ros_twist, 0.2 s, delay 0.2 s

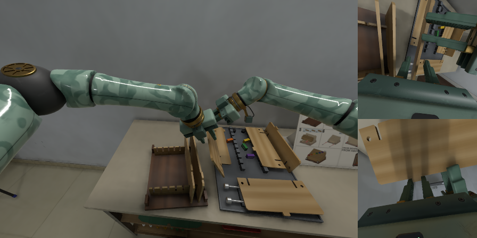R 560 -111 1009, 3 71 -70, -100 4 0, 21. L 483 -108 994, 15 -49 -86, -5 -87 49, 34. Base. Head 0 39. Camera 170 0 1339, 78 0 -63, 0 -100 0

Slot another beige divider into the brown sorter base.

right_twist: {linear: {x: 0.000, y: 0.000, z: 0.000}, angular: {x: 0.00, y: 0.00, z: 0.00}}
right_gripper: {position: 0.000}
left_twist: {linear: {x: 0.002, y: -0.001, z: -0.002}, angular: {x: 0.00, y: 0.00, z: 0.00}}
left_gripper: {position: 0.034}
cmd_vel: {linear: {x: 0.000, y: 0.000}, angular: {z: 0.00}}
head: {pan: 0.00, tilt: 0.00}
